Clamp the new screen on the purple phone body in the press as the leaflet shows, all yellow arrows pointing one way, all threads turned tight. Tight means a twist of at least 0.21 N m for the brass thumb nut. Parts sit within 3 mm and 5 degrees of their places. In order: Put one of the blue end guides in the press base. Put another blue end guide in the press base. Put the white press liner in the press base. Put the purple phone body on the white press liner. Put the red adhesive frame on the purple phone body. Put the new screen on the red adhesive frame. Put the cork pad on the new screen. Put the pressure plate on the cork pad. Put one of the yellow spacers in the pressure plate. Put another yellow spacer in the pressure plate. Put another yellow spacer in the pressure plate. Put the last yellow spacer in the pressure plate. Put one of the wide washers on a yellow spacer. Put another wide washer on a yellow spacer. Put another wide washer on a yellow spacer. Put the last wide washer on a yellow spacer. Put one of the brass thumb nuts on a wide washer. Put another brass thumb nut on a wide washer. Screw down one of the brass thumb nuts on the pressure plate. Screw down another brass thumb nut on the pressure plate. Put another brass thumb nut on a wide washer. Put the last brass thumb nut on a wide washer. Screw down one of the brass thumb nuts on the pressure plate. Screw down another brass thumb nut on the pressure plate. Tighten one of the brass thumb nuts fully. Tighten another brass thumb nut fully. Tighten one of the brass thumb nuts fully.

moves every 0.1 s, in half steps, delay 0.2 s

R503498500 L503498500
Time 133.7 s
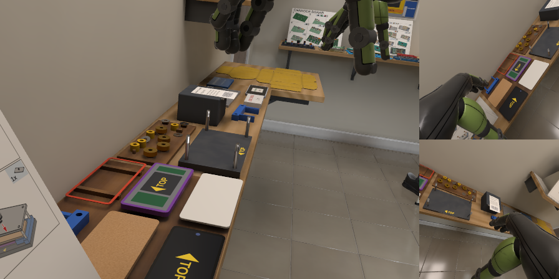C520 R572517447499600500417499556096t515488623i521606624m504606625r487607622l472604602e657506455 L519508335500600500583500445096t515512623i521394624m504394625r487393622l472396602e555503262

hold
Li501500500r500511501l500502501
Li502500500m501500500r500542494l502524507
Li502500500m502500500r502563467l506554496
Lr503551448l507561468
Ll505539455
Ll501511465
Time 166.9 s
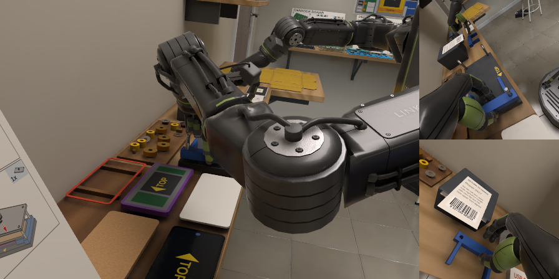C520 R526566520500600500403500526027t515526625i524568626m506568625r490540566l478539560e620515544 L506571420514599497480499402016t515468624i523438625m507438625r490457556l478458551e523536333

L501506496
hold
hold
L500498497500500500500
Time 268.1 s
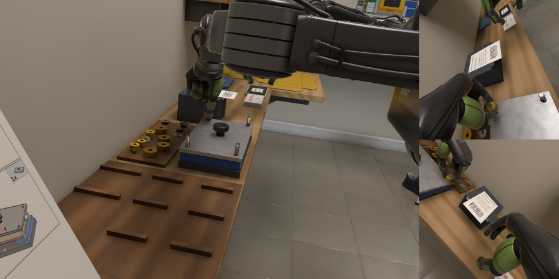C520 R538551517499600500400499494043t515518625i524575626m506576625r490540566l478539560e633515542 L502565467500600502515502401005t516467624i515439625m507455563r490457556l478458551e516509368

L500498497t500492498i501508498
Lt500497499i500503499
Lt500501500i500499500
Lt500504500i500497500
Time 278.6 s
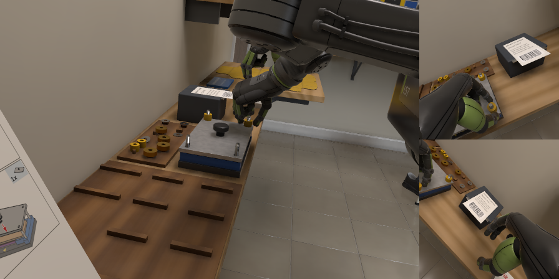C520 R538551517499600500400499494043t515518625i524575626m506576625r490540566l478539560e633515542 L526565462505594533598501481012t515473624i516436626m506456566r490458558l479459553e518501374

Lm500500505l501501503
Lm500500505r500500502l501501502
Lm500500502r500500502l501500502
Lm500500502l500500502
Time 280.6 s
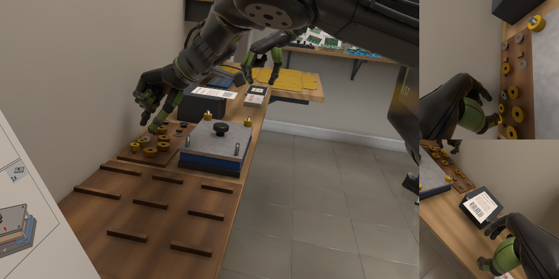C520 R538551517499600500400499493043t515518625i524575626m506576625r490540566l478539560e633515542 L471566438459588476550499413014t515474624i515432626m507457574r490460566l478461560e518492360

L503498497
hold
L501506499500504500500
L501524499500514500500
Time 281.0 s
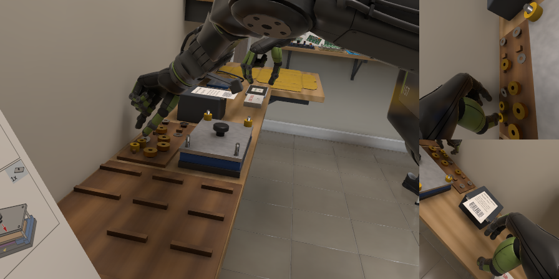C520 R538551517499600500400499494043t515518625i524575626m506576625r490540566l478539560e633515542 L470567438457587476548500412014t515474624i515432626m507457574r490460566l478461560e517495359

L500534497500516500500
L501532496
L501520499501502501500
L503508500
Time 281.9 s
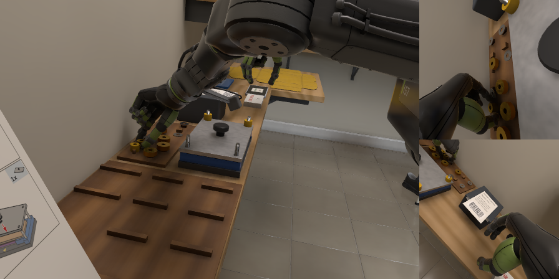C520 R538551517499600500400499493043t515518625i524575626m506576625r490540566l478539560e633515542 L470574438455587480541500409014t515474624i515432626m507457574r490460566l478461560e516500358

Lt500497501i500504500
Lt500497501
Lt500499500i500503499
Lt500495498i501507498m500500499r500500499l501500499
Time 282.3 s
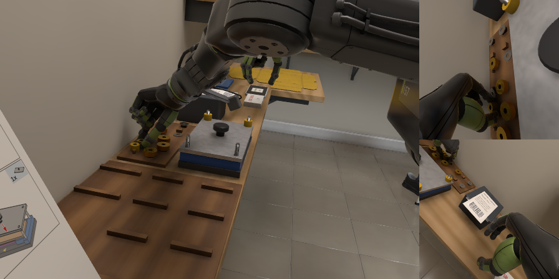C520 R538551517499600500400499494043t515518625i524575626m506576625r490540566l478539560e633515542 L470574438455587480541500409008t515470624i516438626m507457574r490460566l478461560e516500358

Lt501492497i502510497m500500497r500500497l501500497
Lt501491497
Lt501490497i502510497m500500497r500500497l501500497
Lm500500497r500500497l501500497
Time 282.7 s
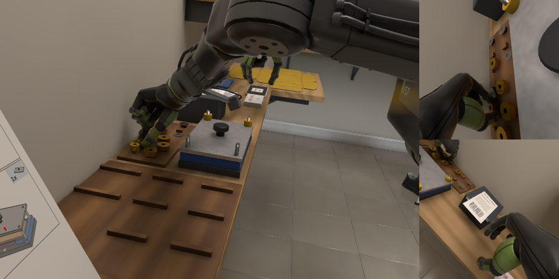C520 R538551517499600500400499494043t515518625i524575626m506576625r490540566l478539560e633515542 L470574438455587480541500409006t515469624i516440625m507457573r490460564l479461558e516500358

Lt500489497i501512496m500500497
Lm500500497r500500497l500500498
L500488497
L501468496t501489497m500500497r500499497l500499498
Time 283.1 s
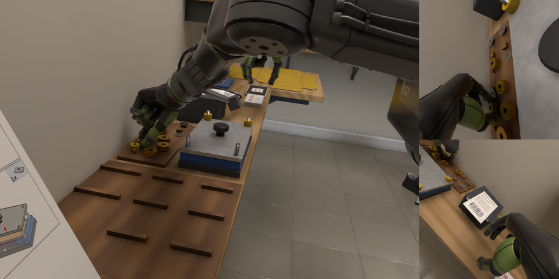C520 R538551517499600500400499493043t515518625i524575626m506576625r490540566l478539560e633515542 L470574438455587480541500409005t516468624i516440626m507456569r491460561l480461555e516500358

L514446491e507462490
L535432484m500500497e512446479
L563438472r499499499l500499499e515446467
L591462460
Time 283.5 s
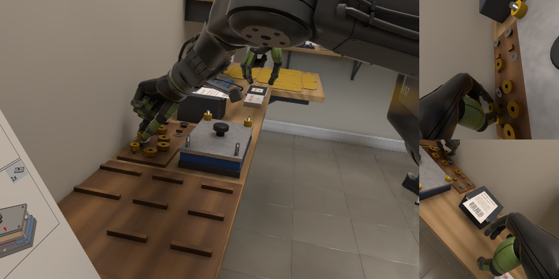C520 R537551517499600500400499494043t515518625i524575626m506576625r490540566l478539560e633515542 L471568437455587480541500409005t515469624i516441625m507456566r491460558l479460553e517496356

L605480455m500499499r499499499
L610486453
L611488454r500498499l500499499e512478467
L611488454e512476476
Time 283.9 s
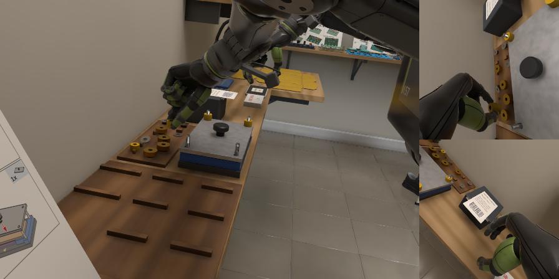C520 R538551517499600500400499494043t515518625i524575626m506576625r490540566l478539560e633515542 L488559430454587480540500409005t515469624i516441625m507456564r490459557l479459552e520487347

L600492457e508484486
L583500463e504492496
L555504475
L524502490
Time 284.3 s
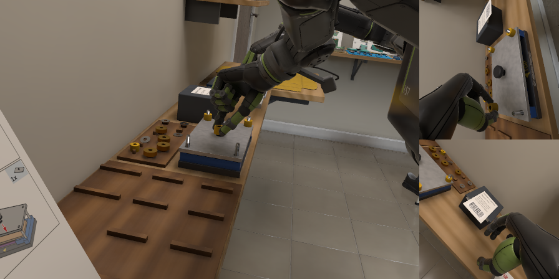C520 R538551517499600500400499493043t515518625i524575626m506576625r490540566l478539560e633515542 L511557421454587480540501409006t515469624i516441625m507455563r490457556l478458551e522484341

L506500497
hold
hold
hold
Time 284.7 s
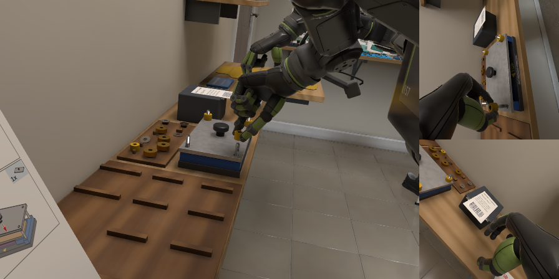C520 R538551517499600500400499493043t515518625i524575626m506576625r490540566l478539560e633515542 L519557418455587480541500409006t515469624i516441625m507455563r490457556l478458551e522483341

hold
L501500499
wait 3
L501500499
L501504499504500501500
L501508499
L500510497501500501500
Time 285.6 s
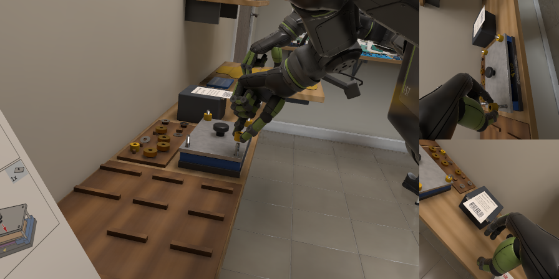C520 R538551517499600500400499494043t515518625i524575626m506576625r490540566l478539560e633515542 L519558418455587480541500409006t515469624i516441625m507455563r490457556l478458551e522483341

L500508500
L500508500501500501500
L501508499
L501508496
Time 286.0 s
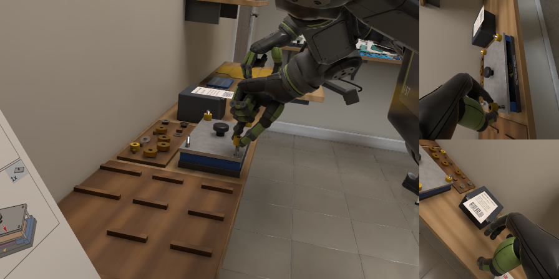C520 R538551517499600500400499493043t515518625i524575626m506576625r490540566l478539560e633515542 L518560418454587481541502409006t515469624i516441625m507455563r490457556l478458551e521486341

L500508497
L500508497
L501506499
L501504499
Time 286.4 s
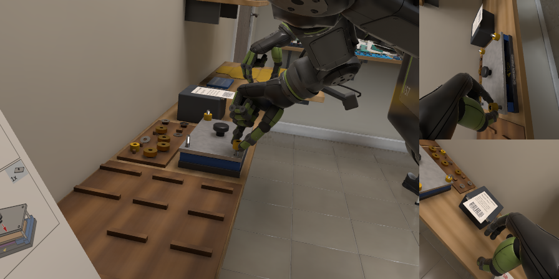C520 R538551517499600500400499494043t515518625i524575626m506576625r490540566l478539560e633515542 L518562418454587482541502409006t515469624i516441625m507455563r490457556l478458551e521488341

hold
L500500497
hold
L501500499
L501502499
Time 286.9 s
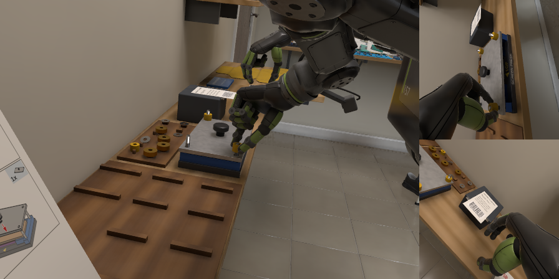C520 R538551517499600500400499494043t515518625i524575626m506576625r490540566l478539560e633515542 L518563418454587482541502409006t515469624i516441625m507455563r490457556l478458551e520489342

L501504499
L501506499
L500506497
L500504497
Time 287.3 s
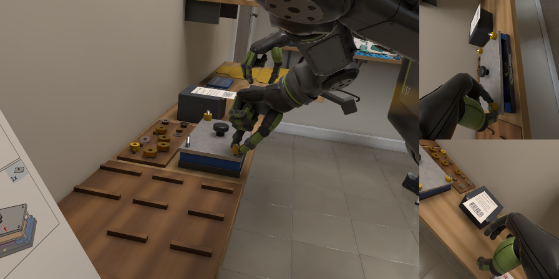C520 R538551517499600500400499493043t515518625i524575626m506576625r490540566l478539560e633515542 L519564418454587482541502409006t515469624i516441625m507455563r490457556l478458551e520489342

hold
hold
hold
Lt501494499i501506499
Lt499500500i500501500
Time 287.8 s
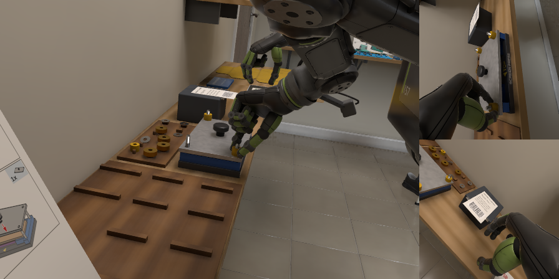C520 R538551517499600500400499494043t515518625i524575626m506576625r490540566l478539560e633515542 L518565418454587482541502409006t515469624i516441625m507455563r490457556l478458551e520490342

Lt500502500i500498500
Lt500504500i500496500
Lt500505500i499493500m500500502r500501502l500501501
Lm500501505r500503503l501503503
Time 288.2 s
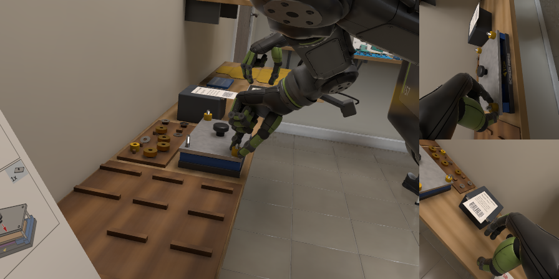C520 R538551517499600500400499494043t515518625i524575626m506576625r490540566l478539560e633515542 L518565418454587482541502409008t515471624i516439626m507455563r490457556l478458551e520490342

Lt500501500m500501504r500502506l500501504
Lm499501507r500501504l500501503
Li500500499r500500503l500499504
Lm499500505r500500502l501501504
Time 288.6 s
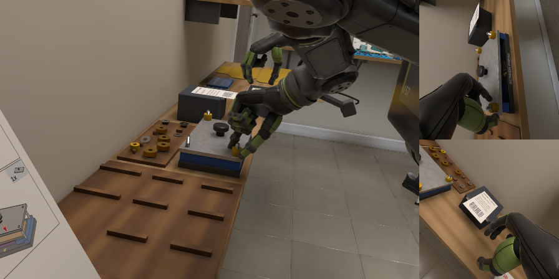C520 R538551517499600500400499494043t515518625i524575626m506576625r490540566l478539560e633515542 L518565418454587482541502409015t515474624i515432626m507456568r490460560l478460554e520490342

Lr500500502l501501504
Lm500499502r500500502
Lr500500502
Lr500500502
Lm500500501r500500502
L494492492501494499500t500497500i500502500r500500501
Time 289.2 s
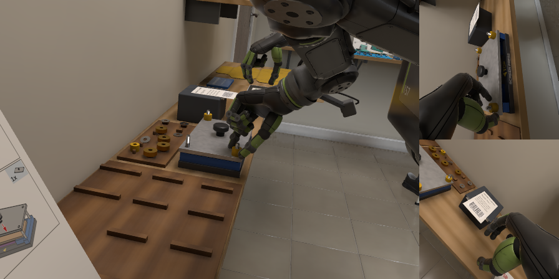C520 R538551517499600500400499494043t515518625i524575626m506576625r490540566l478539560e633515542 L518565418454587482541502409015t515474624i515432625m506456574r490460565l479461559e520490342

L478480479503482494500t500493499i501506499m500500498r500500499l500499498
L453478477507460487500t500498500i500502500m500499500r499500500l500499500e508486480
L426488484514434480500t500502500i500499500m500500501r500500501l500500501e500498497
L409498490522418477500r500500501e495512511
